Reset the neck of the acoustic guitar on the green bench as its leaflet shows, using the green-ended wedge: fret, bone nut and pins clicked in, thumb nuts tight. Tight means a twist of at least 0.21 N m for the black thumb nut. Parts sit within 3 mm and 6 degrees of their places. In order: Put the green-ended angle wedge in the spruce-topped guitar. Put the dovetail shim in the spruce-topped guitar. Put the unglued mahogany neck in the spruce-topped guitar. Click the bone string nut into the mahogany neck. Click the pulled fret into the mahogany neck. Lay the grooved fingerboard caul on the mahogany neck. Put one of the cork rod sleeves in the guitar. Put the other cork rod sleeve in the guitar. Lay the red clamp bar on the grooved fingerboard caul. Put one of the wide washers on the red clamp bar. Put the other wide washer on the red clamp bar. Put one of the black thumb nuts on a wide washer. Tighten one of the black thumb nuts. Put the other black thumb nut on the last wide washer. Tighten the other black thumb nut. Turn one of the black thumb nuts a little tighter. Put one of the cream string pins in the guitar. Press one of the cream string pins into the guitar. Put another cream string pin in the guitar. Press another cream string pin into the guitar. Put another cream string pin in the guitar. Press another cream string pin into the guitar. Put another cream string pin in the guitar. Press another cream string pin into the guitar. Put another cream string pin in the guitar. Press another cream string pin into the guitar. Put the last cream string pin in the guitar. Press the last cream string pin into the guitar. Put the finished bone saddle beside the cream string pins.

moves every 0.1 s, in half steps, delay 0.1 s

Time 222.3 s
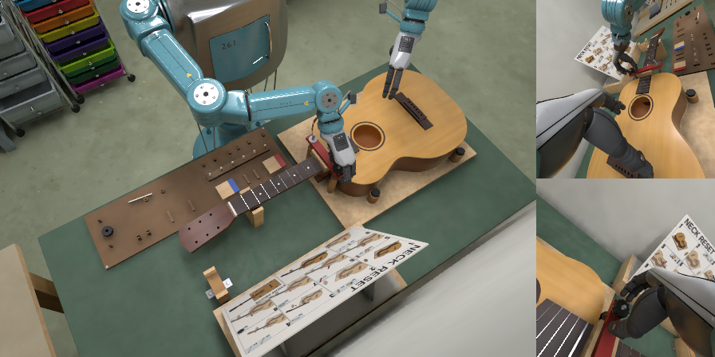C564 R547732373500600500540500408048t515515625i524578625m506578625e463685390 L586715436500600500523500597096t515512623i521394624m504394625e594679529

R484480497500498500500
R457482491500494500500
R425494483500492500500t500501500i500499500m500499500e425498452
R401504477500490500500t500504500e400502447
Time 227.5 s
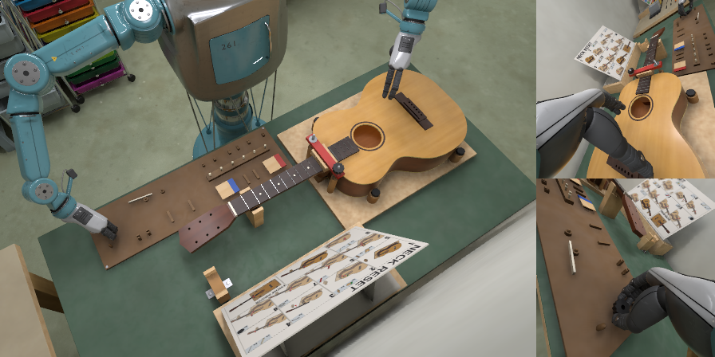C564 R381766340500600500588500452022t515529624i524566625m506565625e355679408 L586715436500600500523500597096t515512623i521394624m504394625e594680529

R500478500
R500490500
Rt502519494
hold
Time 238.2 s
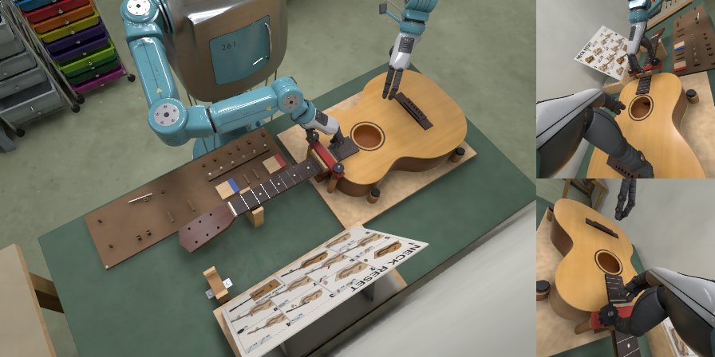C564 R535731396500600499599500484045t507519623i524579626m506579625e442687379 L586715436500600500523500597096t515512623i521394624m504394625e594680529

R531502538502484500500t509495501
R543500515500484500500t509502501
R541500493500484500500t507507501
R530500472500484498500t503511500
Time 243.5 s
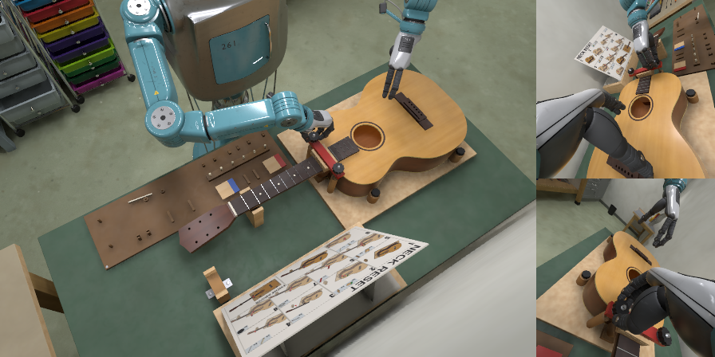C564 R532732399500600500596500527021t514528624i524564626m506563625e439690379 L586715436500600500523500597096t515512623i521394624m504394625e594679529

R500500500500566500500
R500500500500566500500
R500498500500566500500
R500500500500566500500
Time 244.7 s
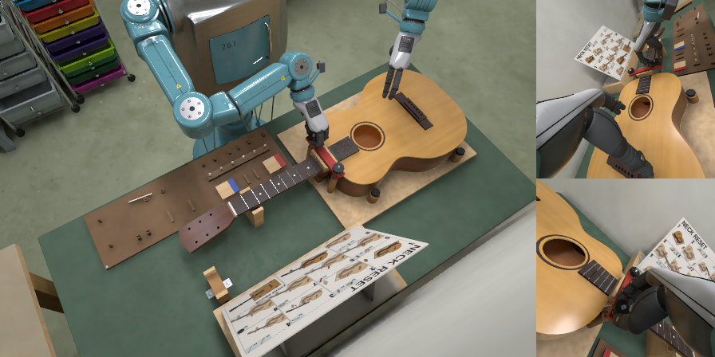C564 R531732398500600500537500407020t514527624i525564626m506563625e458690387 L586715436500600500523500597096t515512623i521394624m504394625e594680529

R502500502500566500500e552452528
R502500502500566500500e550452532
R502500502500566502500e549462538
R502500502500566502500e545472539
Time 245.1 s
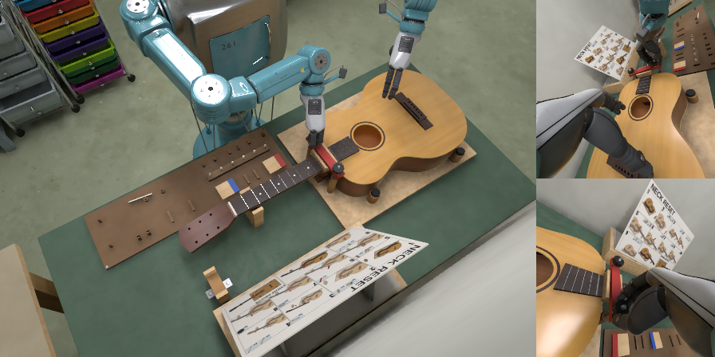C564 R531732398500600500489500401020t514527624i525564626m506563625e468681394 L586715436500600500523500597096t515512623i521394624m504394625e594679529

R502498500500548500500
hold
R502500500502504500500
hold
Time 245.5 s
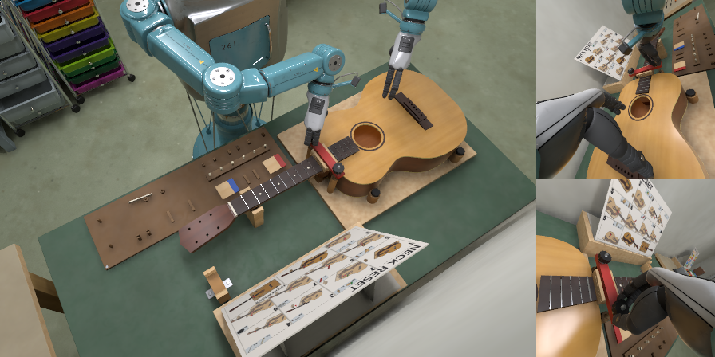C564 R531732398500600499468499405020t514527624i525564626m506563625e472680397 L586715436500600500523500597096t515512623i521394624m504394625e594680529

hold
Rt505518495i498490497m500492497
Rt501504499i499498499m500498499
Rt500499500i500501500m500501500
Rt500499500i500501500m500501500
Rt500498500i500502500m500502500
Rt500498500i500502500m500502500
Rt501494500i500508500m500507500
Rm500509500
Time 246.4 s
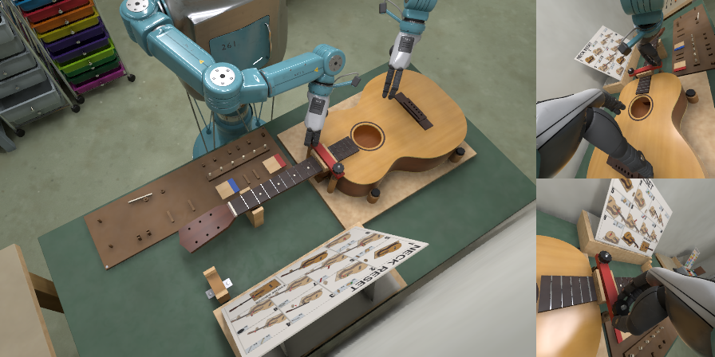C564 R532732399500600500468500405027t513524624i525567626m506566625e472679397 L586715436500600500523500597096t515512623i521394624m504394625e594680529

Rt502496500
Rt501499500i499502500m501503500
R500500500500488500500
R500500500500454500500
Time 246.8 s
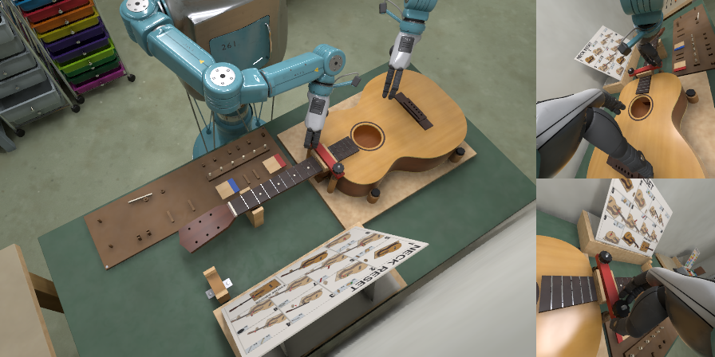C564 R532732399500600500469500405039t515520624i524574626m506574625e472679397 L586715436500600500523500597096t515512623i521394624m504394625e594680529

R498500500500422500500e451478454
R498500500500408500500
R500498500500406500500
R500500500502406500500e427486453
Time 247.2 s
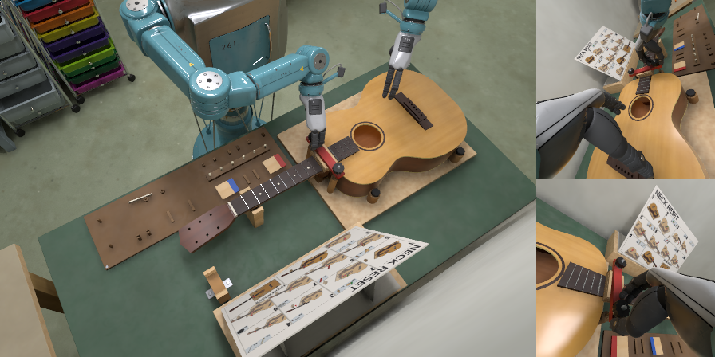C564 R532732399500600499524500403039t515520624i524574626m507574625e460675387 L586715436500600500523500597096t515512623i521394624m504394625e594680529

R500500500502406500500
R498500500502406500500
R500500498502406498500e430496469
R500500498502406498500
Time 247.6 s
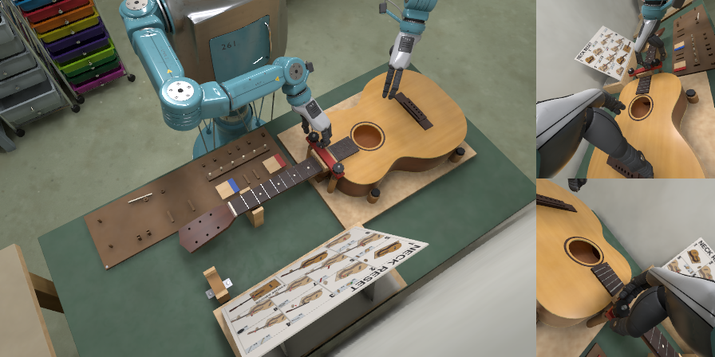C564 R531732399499600500581501441039t515520624i524574626m507574625e445674380 L586715436500600500523500597096t515512623i521394624m504394625e594680529

R500500500502406500500
R500500500502412500500e473490492
R502500498502420500500
R502498496502424500500
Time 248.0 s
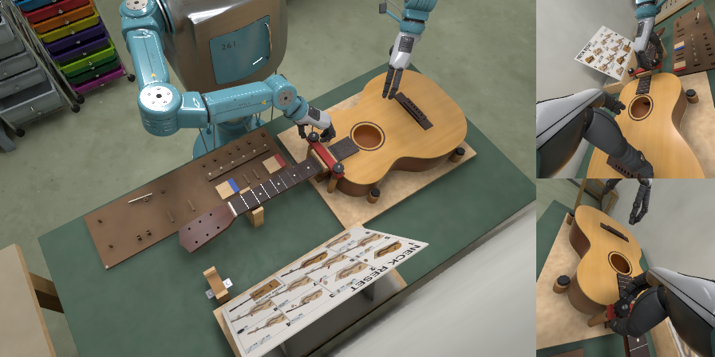C564 R531733399499600499600501497039t515520624i524574626m507574625e439673378 L586715436500600500523500597096t515512623i521394624m504394625e594680529

R502500498502422500500
R500500498500418498500
R500500500500410498500
R500500502500422498500
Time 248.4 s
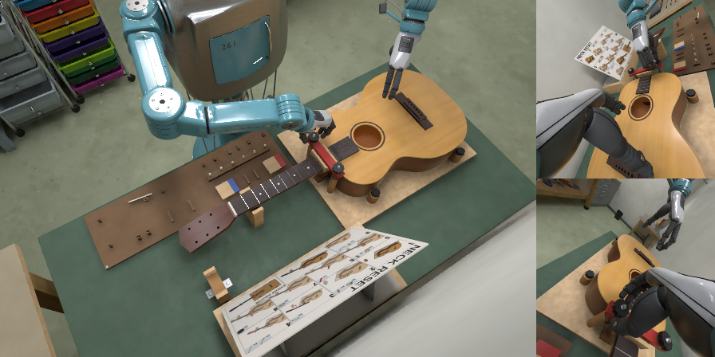C564 R531732398500600500581500558039t515520624i524574626m507574625e444681379 L586715436500600500523500597096t515512623i521394624m504394625e594680529

R502500502500458500500
R500500500500488500500t500505500i500494499m500495500
hold
Rt500505500i500494500m500495500
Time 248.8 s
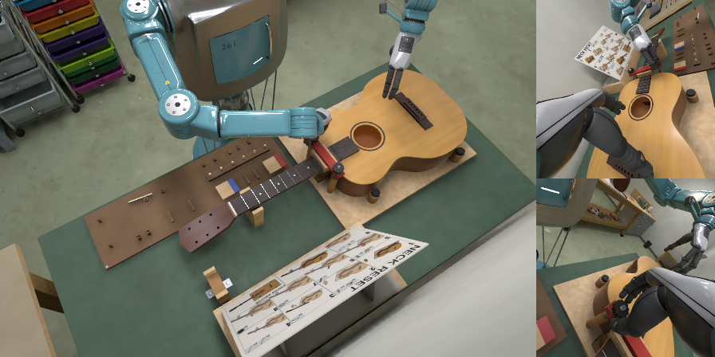C564 R532732399501600501562499578034t515522624i524571625m507571625e448683381 L586715436500600500523500597096t515512623i521394624m504394625e594680529

Rt500504500i500496500m500495500
Rt500504500i500496500m500495500
Rt500499500i500495500m500495500
Rt500498500m499500500
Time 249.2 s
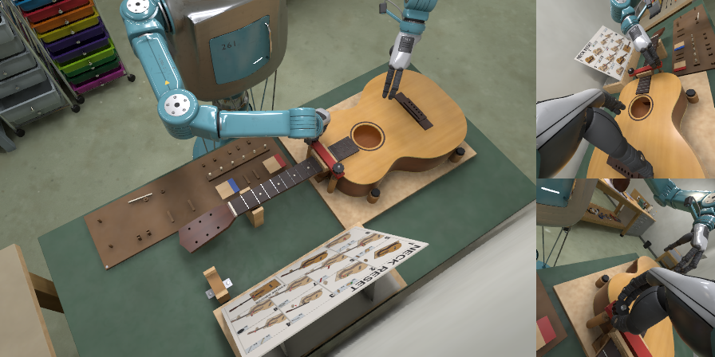C564 R532732399500600500562499578025t515525624i524566625m507566625e448683381 L586715436500600500523500597096t515512623i521394624m504394625e594680529

Rt500505499i500499500m499498499
Rt501517496i499495498m499494497
R500500498t502521494i499492497m500491496
R500500500500512500500t502519495
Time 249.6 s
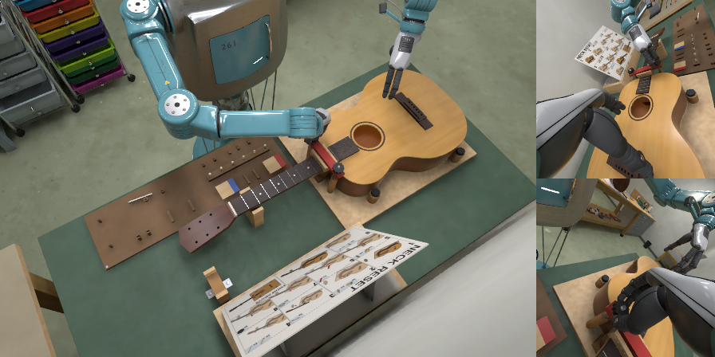C564 R531732399500600500562499578023t515527624i524564625m506565625e448683381 L586715436500600500523500597096t515512623i521394624m504394625e594680529

R502500500500536500500i499491497m500490496
R502500500500556500500t501518495i498491497
R500500498500564500500
R500500498500566500500t502519494e469462488
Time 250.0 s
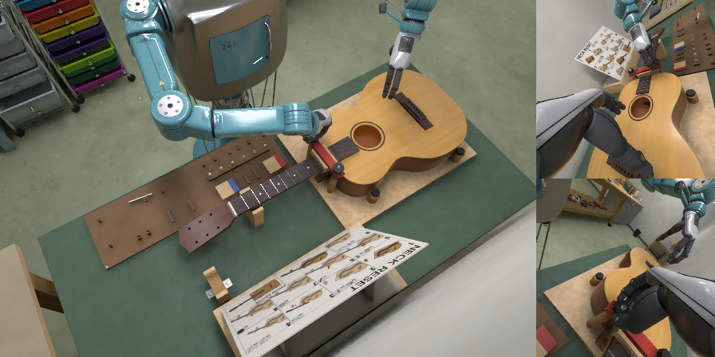C564 R532732399500600500582500557022t515527624i524564625m507565625e441680378 L586715436500600500523500597096t515512623i521394624m504394625e594680529

R500500498500566500500t502521493i498490497m499489496
R500500498500564500500t503523493i498489497m499488496
R500500498500566500500t503525491i498488496m499487495
R500500498500566500500
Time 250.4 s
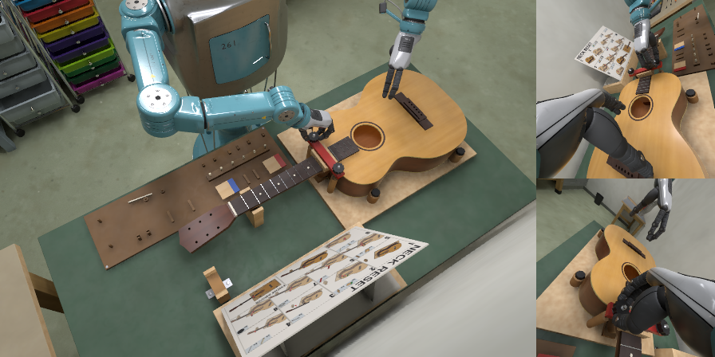C564 R532732399500600500598500519021t515528624i524564625m506565625e439674377 L586715436500600500523500597096t515512623i521394624m504394625e594679529

R500500498500566500500t503525491
R500500498500566500500
R500500498500566500500
R500500498500554500500
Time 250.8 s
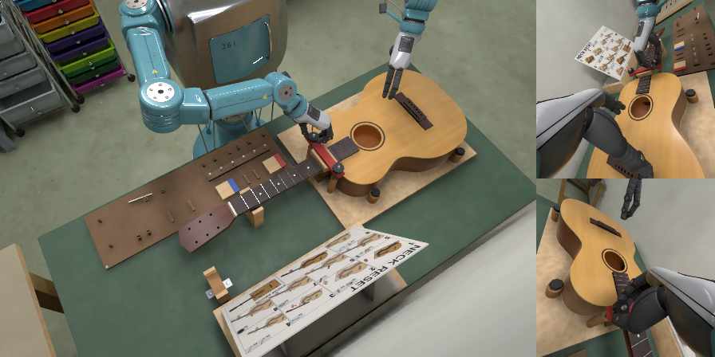C564 R532732399500600499594500466021t515528624i524563625m506565625e443671379 L586715436500600500523500597096t515512623i521394624m504394625e594679529

R500500498500530500500e520494507
hold
hold
hold
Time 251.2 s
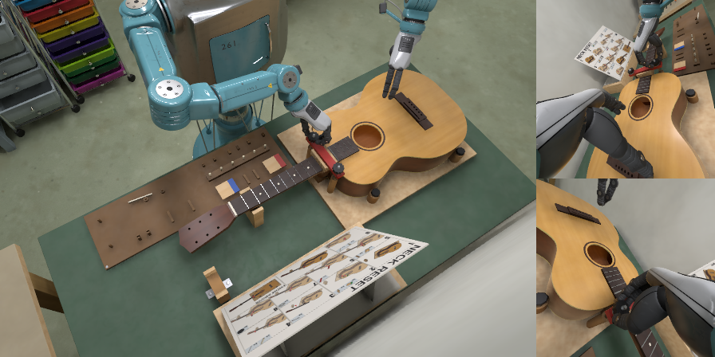C564 R532732399500600499586500449021t515528624i524563625m506565625e445671380 L586715436500600500523500597096t515512623i521394624m504394625e594680529

R500500498500526500500
R500500498500554500500
R500500498500566500500
R500500498500566500500e550500526
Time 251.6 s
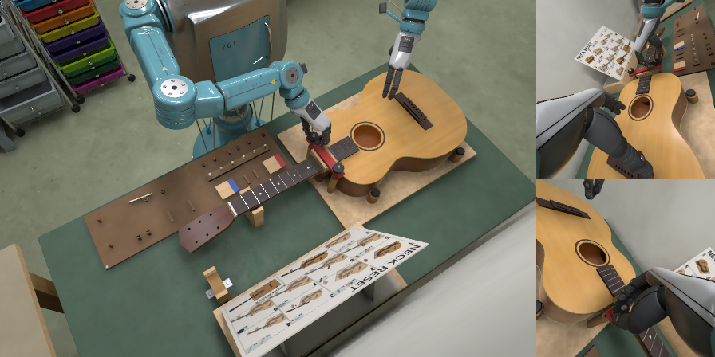C564 R532732399500600500571500429021t514528624i524563625m506565625e451672382 L586715436500600500523500597096t515512623i521394624m504394625e594680529

R500500498500566500500
R498500498500568500500
R498500500500568500500
R498500500500566500500
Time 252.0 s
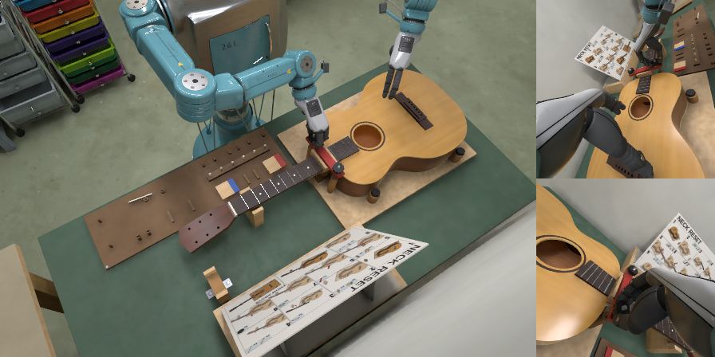C564 R532732399500600500529500404021t513528624i524563625m506565625e462673389 L586715436500600500523500597096t515512623i521394624m504394625e594680529

R498500500500566500500
R498500500500562502500
R498500500500540502500t507526491i498490497m500486494
hold
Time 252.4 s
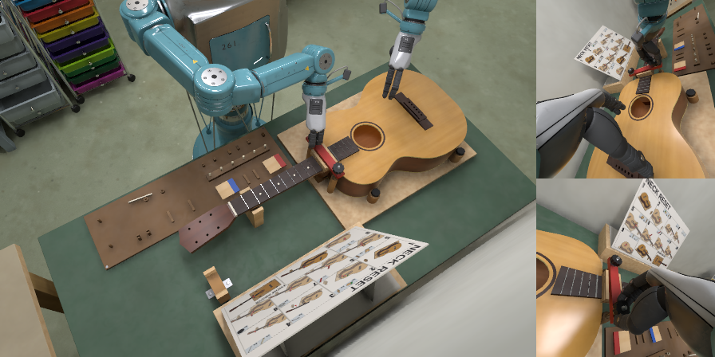C564 R532732398500600500484500401021t511528624i524562625m506565625e470677395 L586715436500600500523500597096t515512623i521394624m504394625e594680529

hold
R498500502500500500500t507520494i498492497m499488495
Rt502507499i499497499m499496499
Rt500499500i500501500m499500500
Rt500499500i500501500m500501500
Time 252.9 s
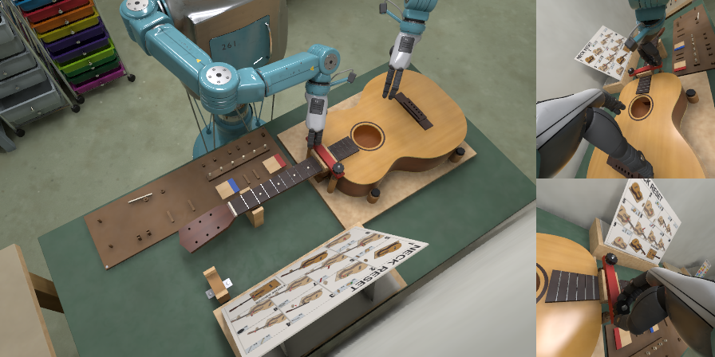C564 R532732398500600500481500402023t511527624i524563625m506566625e470677395 L586715436500600500523500597096t515512623i521394624m504394625e594680529

Rt500498500i500502500m500502500
Rt500498500i500502500m500502500
R498500500t501495500i499506500m500505500
Rt502494500i499509500m500506500
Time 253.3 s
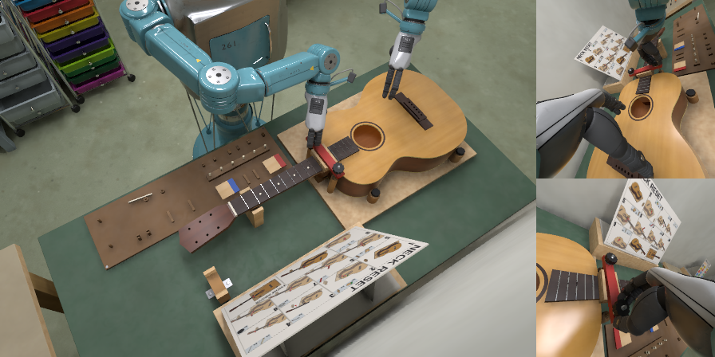C564 R532732399500600500481500402029t511524624i525567625m506569626e470677395 L586715436500600500523500597096t515512623i521394624m504394625e594680529

Rt503496500i499509500m500504500
Rt503498500i500504500
R502500500500494500500
R502500500500464500500
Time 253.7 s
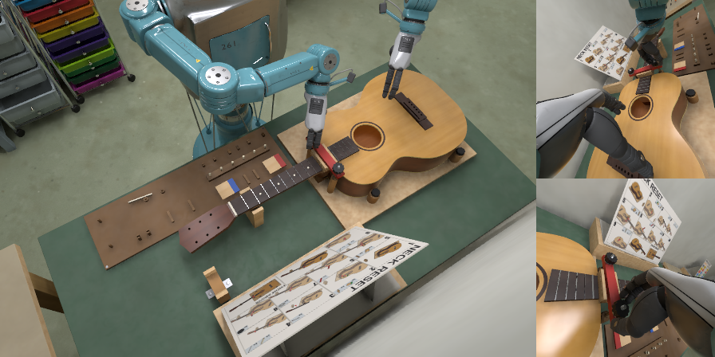C564 R532732399500600500483500401038t514520624i524574625m506573626e470677395 L586715436500600500523500597096t515512623i521394624m504394625e594680529

R500500500500430500500
R498500500500412500500e437480451
R498500500502410500500
R500500500502410500500
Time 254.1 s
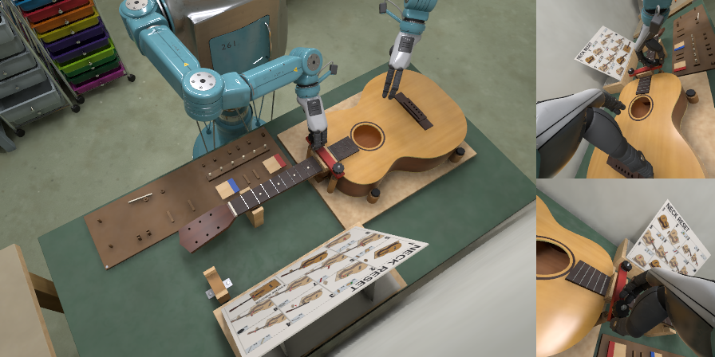C564 R532732398499600500540500408038t515520624i524574625m506573626e458674386 L586715436500600500523500597096t515512623i521394624m504394625e594679529

R500500500502410498500e429492461
R500500500500410498500
R500498500500410500500
R500500500502410500500
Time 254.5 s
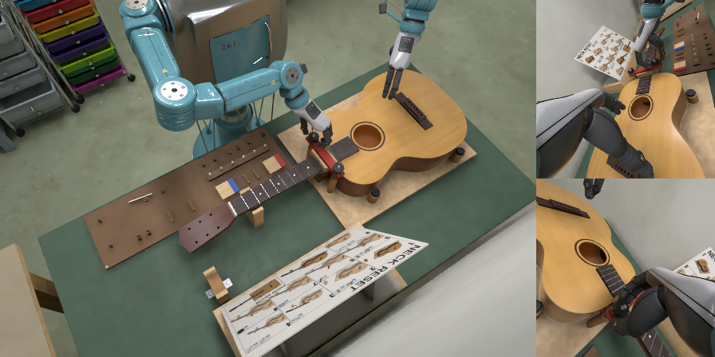C564 R531732399499600499588500452038t515520624i524574625m506573626e444673379 L586715436500600500523500597096t515512623i521394624m504394625e594680529

R500500500502412500500e461496487
R500500498502418500500e475490492
R502498498502422498500
R502500498502424498500
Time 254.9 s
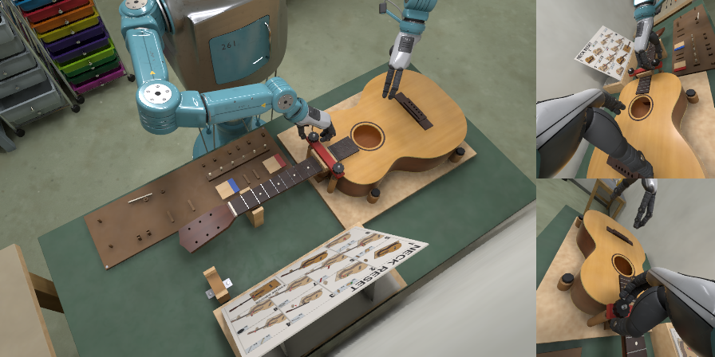C564 R531732399499600499600501505038t515520624i524574625m506573626e439672378 L586715436500600500523500597096t515512623i521394624m504394625e594680529

R502500498502424500500
R502500500500420500500
R502500500500414500500
R500500502500424500500
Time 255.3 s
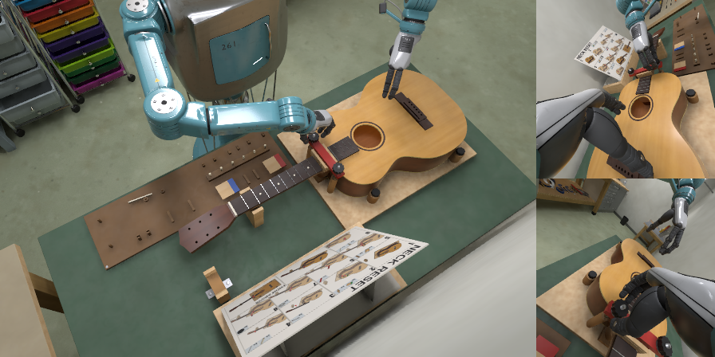C564 R532732398500600500581500558038t515520624i524574625m506573626e442679378 L586715436500600500523500597096t515512623i521394624m504394625e594680529

R500500502500456498500
Rt500504500i500496500m500495499
Rm500494500
Rt500505501
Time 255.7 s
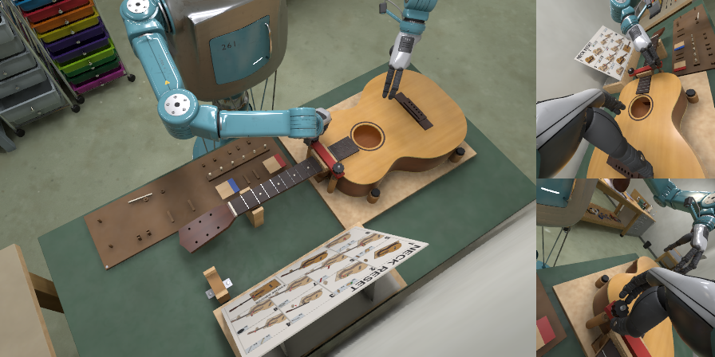C564 R532732399501600500562499578033t515523624i524571625m506570625e448683381 L586715436500600500523500597096t515512623i521394624m504394625e594680529

Rt500504500i500496500m500495500
Rt500504500i500496500m500495500
Rt500499500m500495500
Ri500496500m500498500
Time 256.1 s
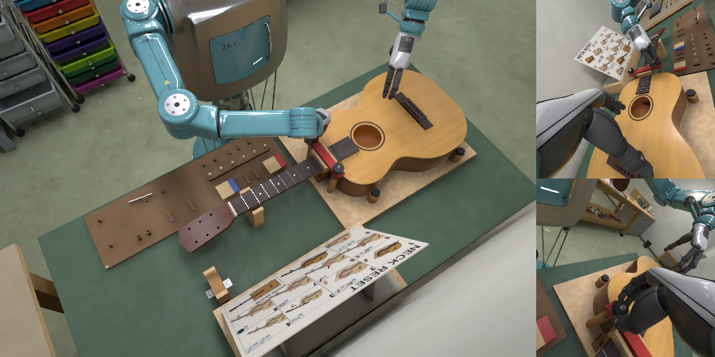C564 R532732399501600500563500578026t515524625i524567625m506565626e448683381 L586715436500600500523500597096t515512623i521394624m504394625e594680529

Ri500496501m500500499
R500500500500510500500
R500502498500534502500i500498500
R498502498500554502500t501509498i499497498m500496499
R498500498500564500500t501515497i499494498m500492498e459468483
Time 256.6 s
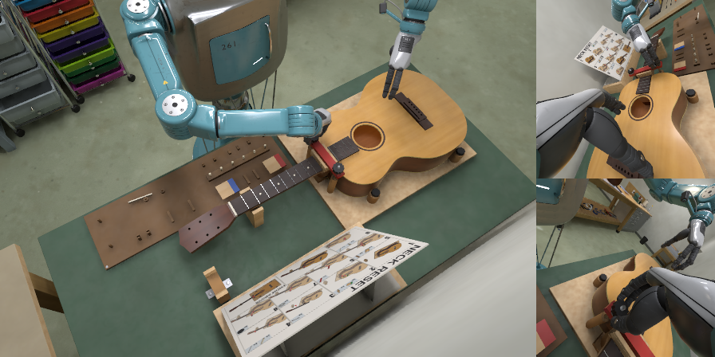C564 R532732399500600500574500567026t515523625i524564626m506566625e444681379 L586715436500600500523500597096t515512623i521394624m504394625e594680529

R500500498500566498500t502520495i498492497m499489497
R500500496500566498500t503521494i498490497m499487495
R500500496500566500500t506523492i497489496m499487494
R500500498500566500500t508525492i497487496m499486494
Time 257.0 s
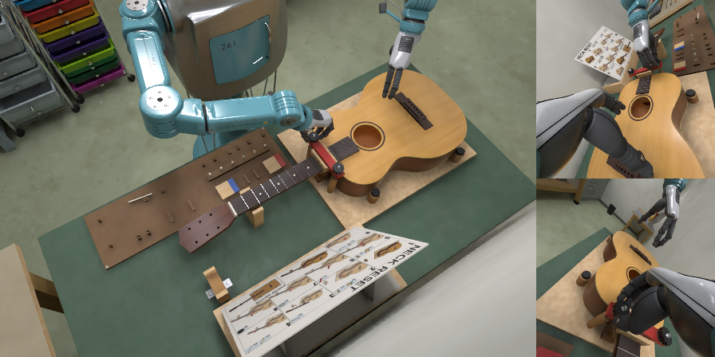C564 R532732399500600500597500526021t511528624i524563625m506564625e439673377 L586715436500600500523500597096t515512623i521394624m504394625e594680529

R500498498500566500500
R500498498500566500500t510525492
R500498498500566500500
R500500498500568500500
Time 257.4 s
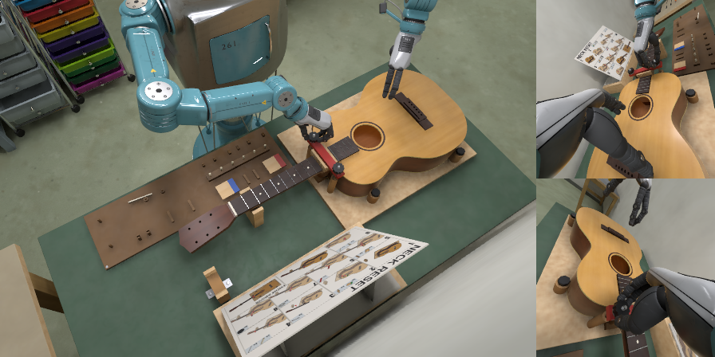C564 R532732399500600500598500479020t510528624i524563625m506564625e441670378 L586715436500600500523500597096t515512623i521394624m504394625e594680529

R500500498500558500500
R500498498500532500500t512525491
R500498498500512500500
hold
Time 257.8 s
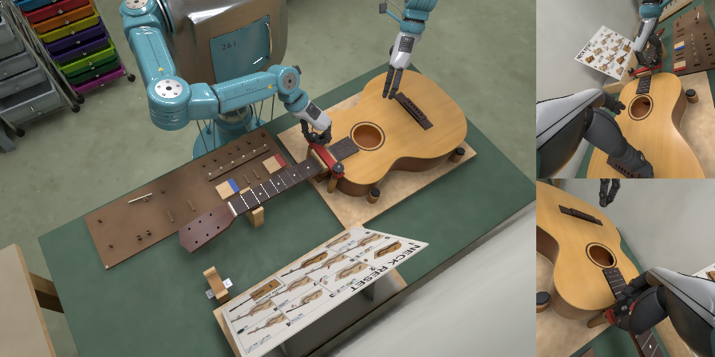C564 R532732399500600500587500450020t509528624i524562625m506564625e445670380 L586715436500600500523500597096t515512623i521394624m504394625e594680529

Rt514525491
hold
hold
R498500498500528500500e521494510
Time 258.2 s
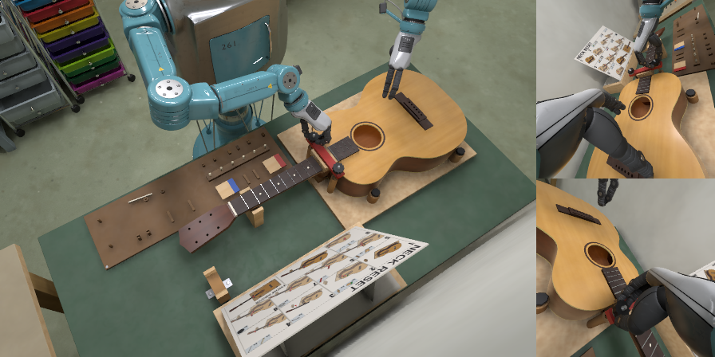C564 R532732399500600500586500449020t510528624i524563625m506564625e445670380 L586715436500600500523500597096t515512623i521394624m504394625e594680529

R500500498500556500500
R500500500500568500500t514525491i497487495
R500500500500568500500e554502528
R500500500500568500500
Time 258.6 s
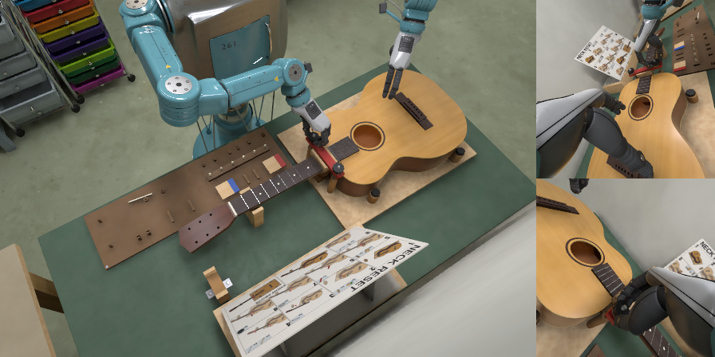C564 R532732399500600500562500422020t511528624i524562625m506564625e454670384 L586715436500600500523500597096t515512623i521394624m504394625e594680529

R500498500500568502500
R500498500500568502500t515526490e554506536
R500498500500570500500e550520536
R498498502498570500500t520526491e546536535
